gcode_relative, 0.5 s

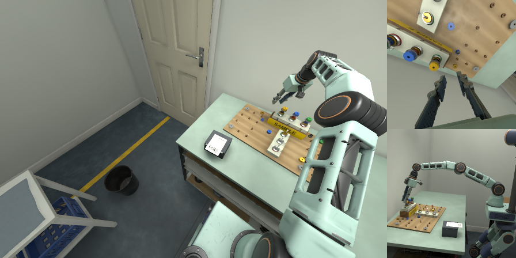R 779 147 173, 26 17 -95, -63 77 -4, 34. Base. Camera -20 181 672, 50 38 -78, 61 -80 0

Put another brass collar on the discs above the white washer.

G91 G1 X32.4 Y38.8 Z-70.5 A4.9 B-2.5 C-15.0 S33.6
